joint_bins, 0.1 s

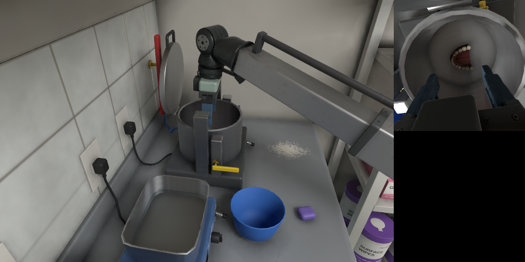R joints -12 106 283 283 2 -103 -33, 1059 228 1072, 3 4 -100, 71 -70 0, 74. Camera 490 629 1467, 71 -44 -55, -55 -83 -4

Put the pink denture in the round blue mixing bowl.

128 127 128 128 126 128 128 202
